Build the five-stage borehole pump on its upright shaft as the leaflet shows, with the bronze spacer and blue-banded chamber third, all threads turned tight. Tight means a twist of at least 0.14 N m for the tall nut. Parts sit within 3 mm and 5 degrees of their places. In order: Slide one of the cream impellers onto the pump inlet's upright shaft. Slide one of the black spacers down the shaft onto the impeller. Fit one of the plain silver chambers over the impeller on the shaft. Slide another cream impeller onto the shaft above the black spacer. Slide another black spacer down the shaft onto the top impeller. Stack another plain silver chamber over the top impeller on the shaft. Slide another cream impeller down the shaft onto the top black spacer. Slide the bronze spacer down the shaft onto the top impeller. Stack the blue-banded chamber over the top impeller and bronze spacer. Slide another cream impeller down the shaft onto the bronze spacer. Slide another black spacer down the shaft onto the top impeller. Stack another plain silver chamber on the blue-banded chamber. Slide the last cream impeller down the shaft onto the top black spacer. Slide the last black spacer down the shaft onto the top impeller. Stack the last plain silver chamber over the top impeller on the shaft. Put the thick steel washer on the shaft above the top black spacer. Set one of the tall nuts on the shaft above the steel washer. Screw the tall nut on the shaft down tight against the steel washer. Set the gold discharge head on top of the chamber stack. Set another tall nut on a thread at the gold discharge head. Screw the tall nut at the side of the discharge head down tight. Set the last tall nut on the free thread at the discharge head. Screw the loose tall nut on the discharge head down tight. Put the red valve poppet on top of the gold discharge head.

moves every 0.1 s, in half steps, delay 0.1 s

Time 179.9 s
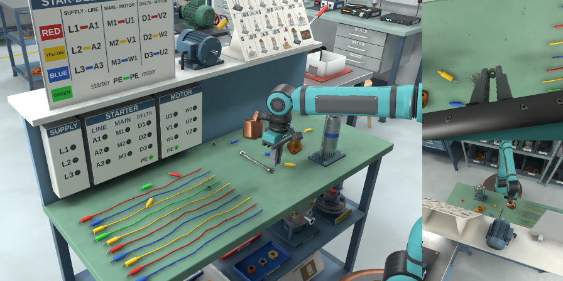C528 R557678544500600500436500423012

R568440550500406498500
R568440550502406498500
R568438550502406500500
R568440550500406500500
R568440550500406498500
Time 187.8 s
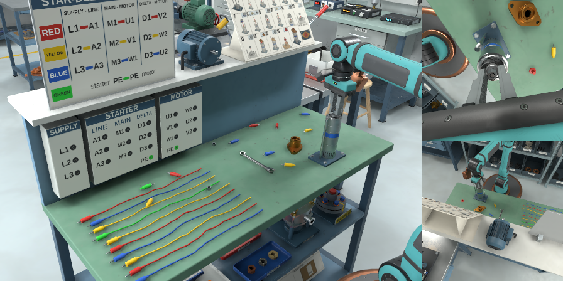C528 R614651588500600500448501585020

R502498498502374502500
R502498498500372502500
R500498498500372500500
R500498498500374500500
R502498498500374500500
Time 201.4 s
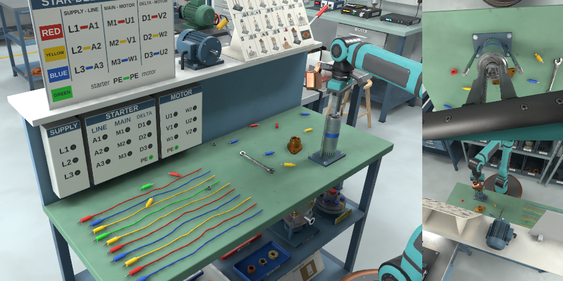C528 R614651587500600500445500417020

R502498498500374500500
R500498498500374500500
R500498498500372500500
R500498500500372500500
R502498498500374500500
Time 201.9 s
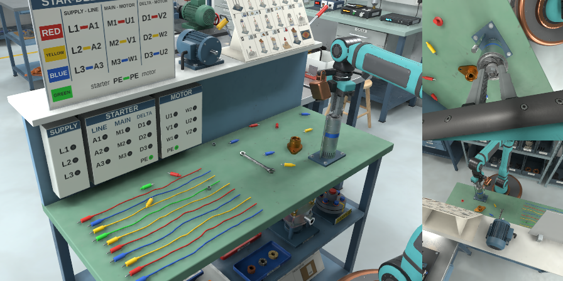C528 R614651587500600501540501409020

R502498498500374498500
R502498498500374498500
R500498498500380498500
R500498498498418500500
R500498498498460500487
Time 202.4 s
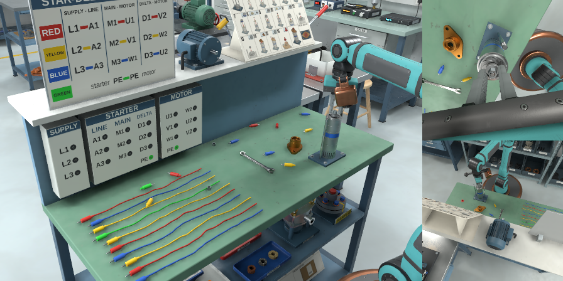C528 R614651587500600501598500482020

R502498498500490500500
R502498498500508500500
R500498498500548500500
R500498498500590500500
R500498498500618500500
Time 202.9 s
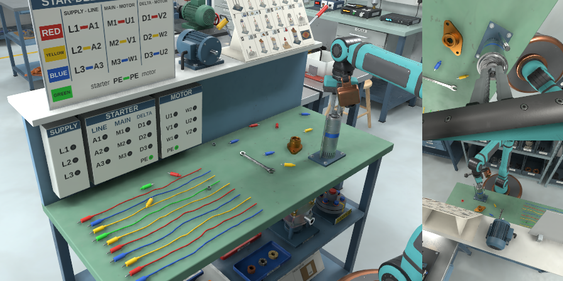C528 R614651587500600500597500475012

R500498498500626500500
R500498498500626500500
R502498498500626500500
R502498498500626500500
R502498498500626500500
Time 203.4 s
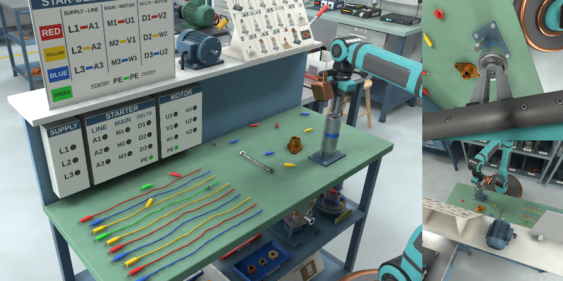C528 R614651587500600500533500405012

R500498498502628500500
R500498498502628500500
R500498498502628500500
R500496498500626500500
R502496498500626500500
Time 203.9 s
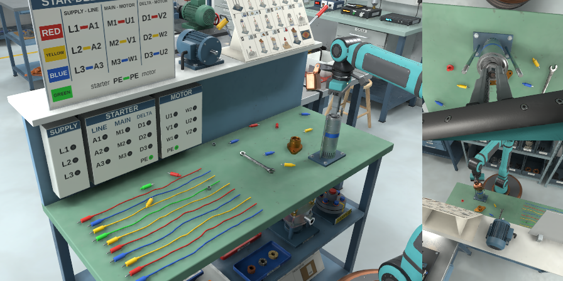C528 R614651588500600500437500422012

R502496498502626500500
R500496498502628500500
R500496498500628500500
R500496498500626500500
R500496498500626500500
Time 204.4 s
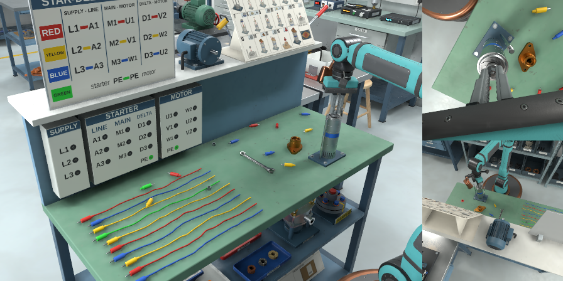C528 R614651588500600500401500511012

R500496498500626500500
R500496498500628500500
R500496498500628500500
R500496498500628500500
R500496498500626500500
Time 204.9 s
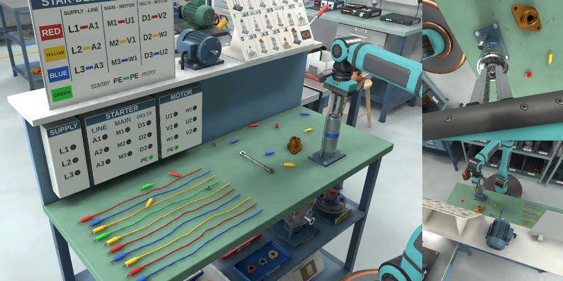C528 R614651588500600500456500590012

R500496498500626500500
R500496498500626500500
R500496498500620500500
R500496498500582500500
R500496498500540500500
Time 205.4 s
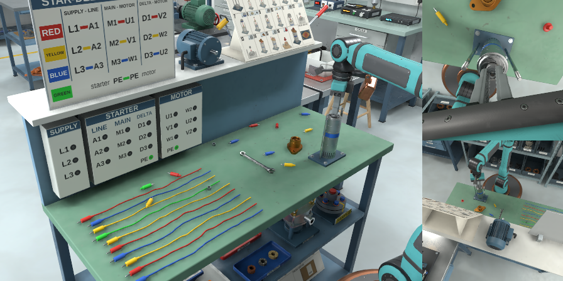C528 R614651587500600500549500587012

hold
hold
hold
R500496498500498500510
R500496498500490500508
R500496498500454500500
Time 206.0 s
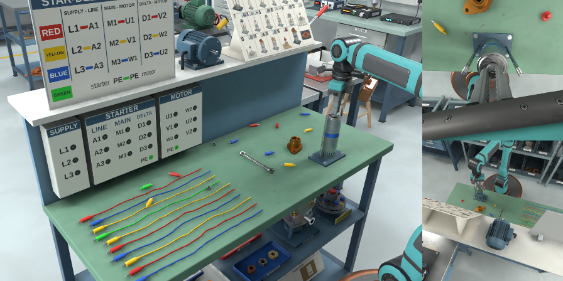C528 R614651587500600500557500582021

R502498498500412500500
R502498498500384500500
R502498498500374500500
R500498498500372500500
R500498498500372500500
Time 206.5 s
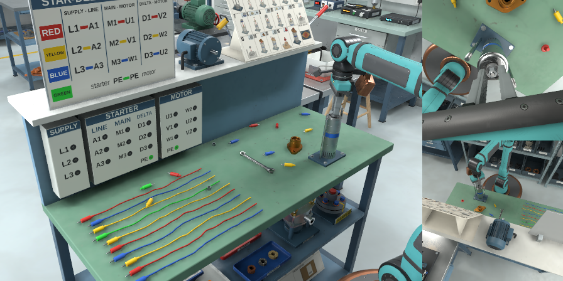C528 R614651587500600500496500600020

R500498498502374500500
R502498498502374500500
R502498498500372500500
R502498498500372500500
R500498498500374500500
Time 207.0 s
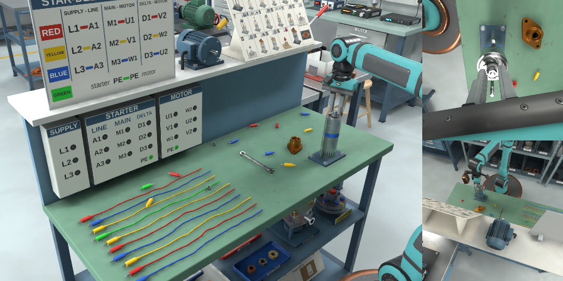C528 R614651587500600500414500550020

R502498498500374502500
R502498498500374500500
R502498498500372500500
R500498498500372500500
R500498498500372500500
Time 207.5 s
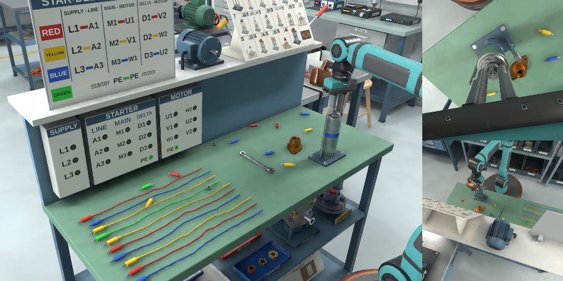C528 R614651588500600500411500454020

R500498498500374500500
R502498498500374500500
R502498498500374500500
R502498498498372500500
R500498498498372500500
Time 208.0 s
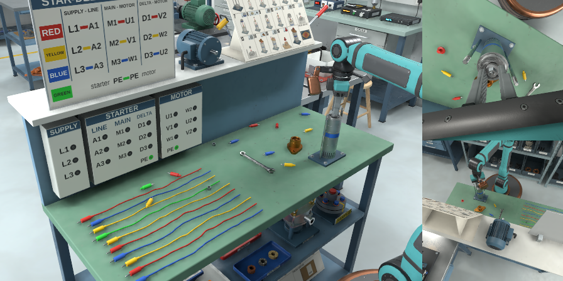C528 R614651587500600501491501400020

R500498500500374500500
R500498500500374500500
R502498498500374500500
R502498498500372500500
R502498498500380500500
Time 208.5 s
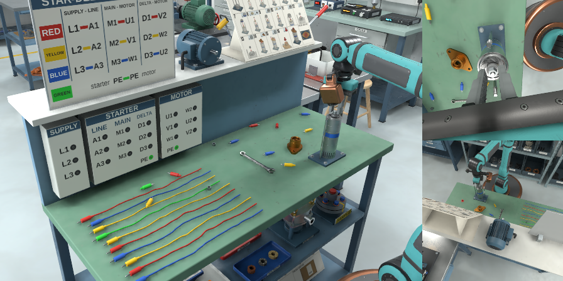C528 R614651588500600500579500439020

R500498498500418498500
R500498498500460498488
hold
R500498498500508500500
R500498498500548500500
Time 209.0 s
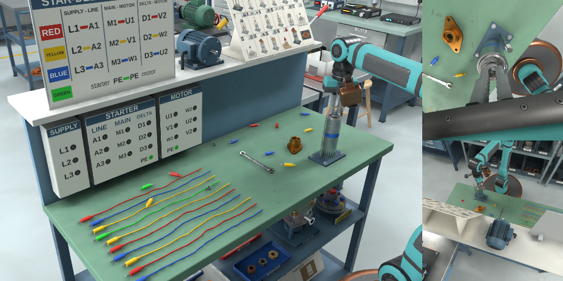C528 R614651588500600500600500492012

R500498498500590500500
R500498498500618500500
R500498498500626502500
R500498498500626502500
R500498498500626502500
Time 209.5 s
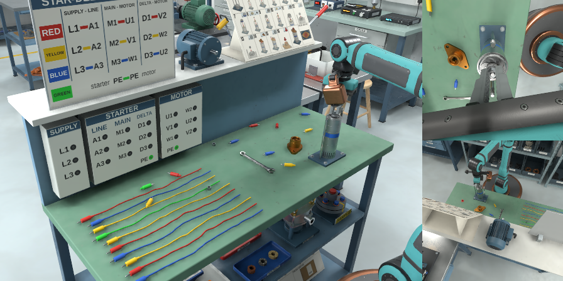C528 R614651588500600500574500433012

R500498498502626500500
R500498498502628500500
R500498498502628500500
R500498498502628502500
R500496498502626502500
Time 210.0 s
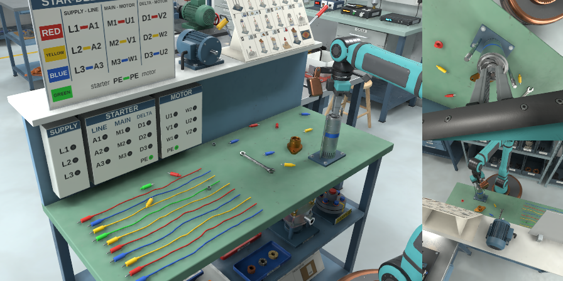C528 R614651587500600500473500404012

R500496498502626500500
R500496498500626500500
R500496498500628500500
R500496498502628500500
R500496498502626500500
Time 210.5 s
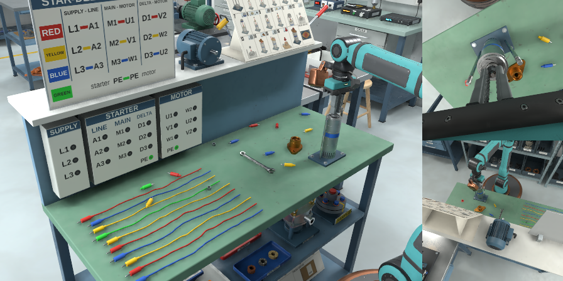C528 R614651587500600500408500461012

R500496498502626500500
R500496498500626500500
R500496498500628500500
R500496498500628500500
R500496498500628500500
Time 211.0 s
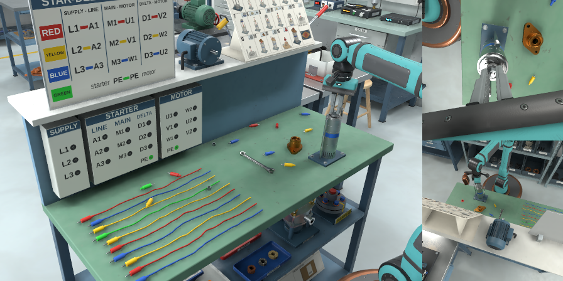C528 R614651587500600500418500557012

R500496498500626500500
R500496498500626500500
R500496498500626500500
R500496498500628500500
R500496498500620500500
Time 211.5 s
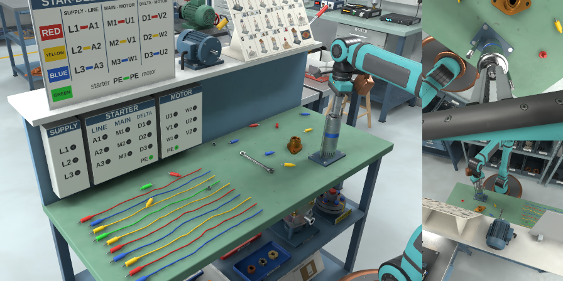C528 R614651588500600500504500600012

R500496498500582500500
R500496498500540500500
hold
hold
hold
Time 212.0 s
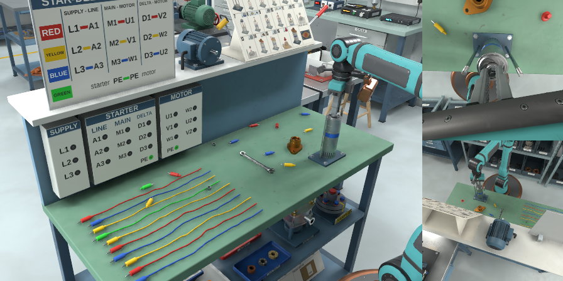C528 R614651588500600500558500582012

R500496498500498500510
R500496498500490500508
R502496498500450500500
R502498498500408500500
R502498498500380500500
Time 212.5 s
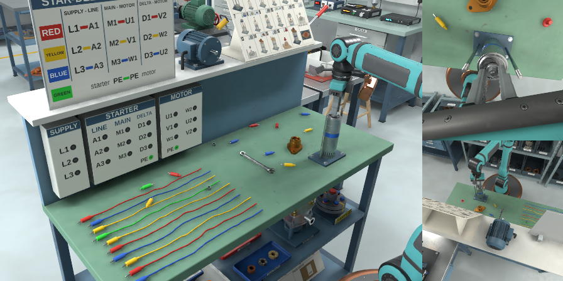C528 R614651588500600500542500591020

R500498498500370500500
R500498498500368500500
R500498498500368500500
R502498498500368500500
R502498498500368500500
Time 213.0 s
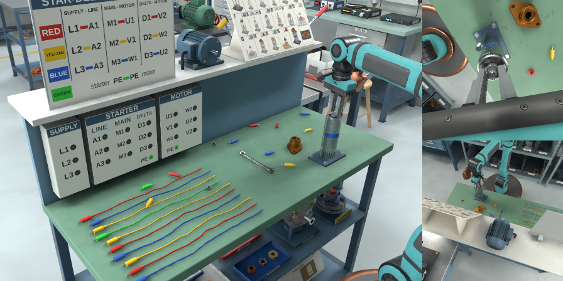C528 R614651588500600500445500583020

R502498498500368500500
R500498498500376502500
R500498498502416502500
R502498498502460502487
hold
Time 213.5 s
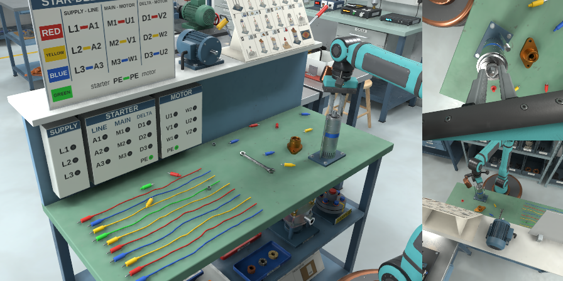C528 R614651588500600500400500509018

R502498498500508500500
R500498498500540500500
R500498498500576500500
R500498498500600500500
R500498498500608500500
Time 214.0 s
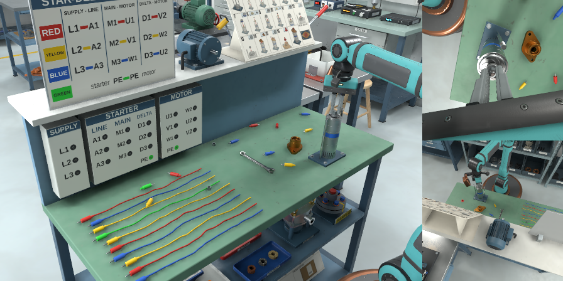C528 R614651587500600500407500538012

R500498498500610500500
R500498498500604500500
R500498498500570500500
R502498498500536500500
hold
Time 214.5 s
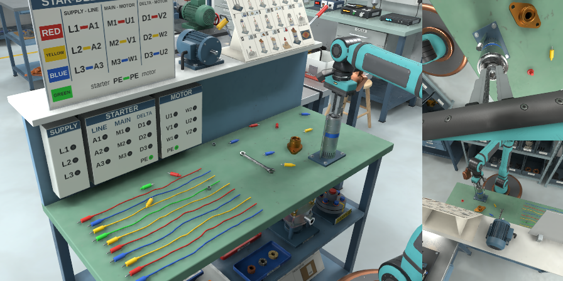C528 R614651587500600500455500589013

hold
hold
R502498498500502500510
R502498498500502500507
hold
hold
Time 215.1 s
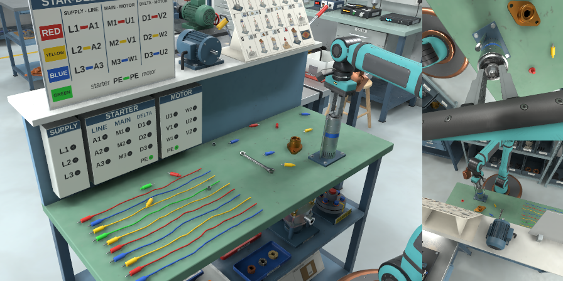C528 R614651587500600500457500590021

R500494498
R500472498
R496450502498500502500
R471446517494498512500
R441462536489494524503
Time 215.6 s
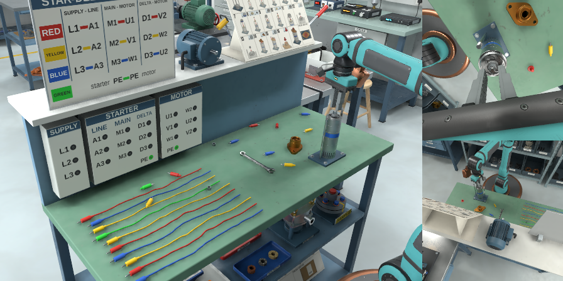C528 R613644588498600499458500591020

R414490553483492533500
R402514561481490539511
R408548555481492537500
R425580544483492531514
R447604530487496524500
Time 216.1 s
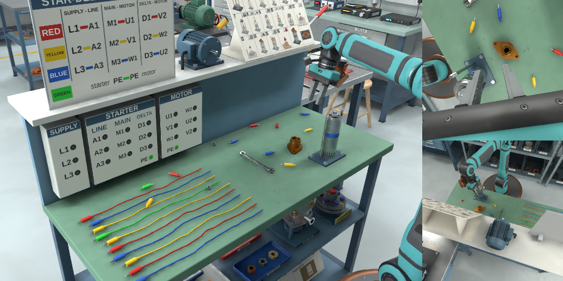C528 R593650601473595485452500588048

R463618521491498518511
R473620515496498512500
R478616511496498510500
R484598507
R492576504498500504500
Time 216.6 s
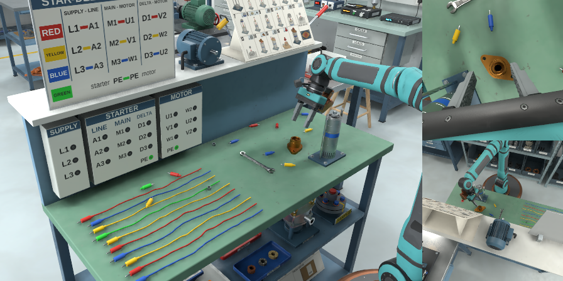C528 R587674605464591479450500587059

R498544500
R500518498502500500503
R500502498502500500500
hold
hold
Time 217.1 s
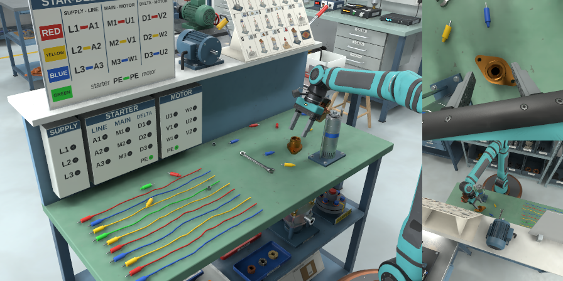C528 R586682605463591479450500587062

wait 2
R500516498
R500532500
R500540500
R500532500
R500526498
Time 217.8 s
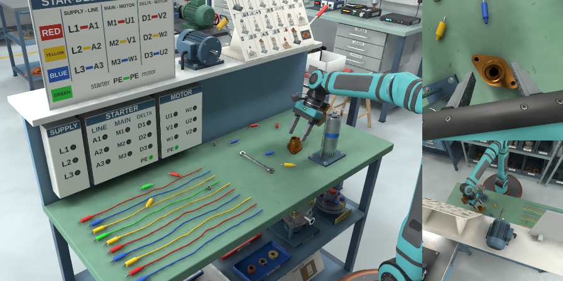C528 R586688606463591479450500587062

R500520498500498500500
R500512498
hold
hold
R500498498500500500476
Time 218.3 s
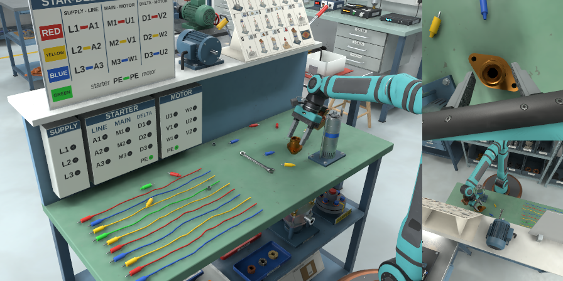C528 R586691605464591478449500586062

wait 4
R500498498500500500495
hold
hold
R502464498500502500504
R502430498
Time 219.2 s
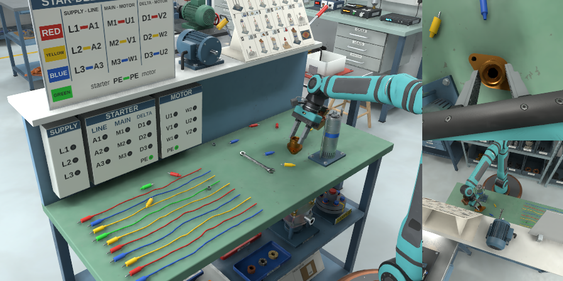C528 R586691606464591478449500586042

R504392496500510502500
R508374494500518502500
R512368492500530500500
R516368491500538500500
R518370489502544500500
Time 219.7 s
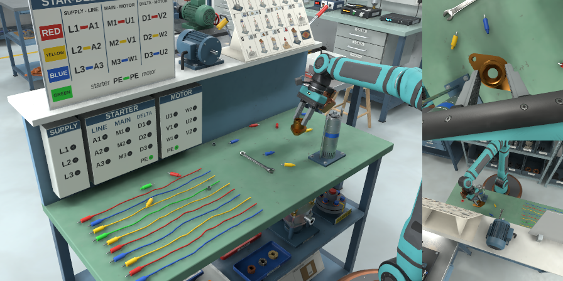C528 R587667605461591484461500592042

R520372487500546500500
R525372485500548500500
R531378483500546502500
R549394470500540502500
R568418454500532500500
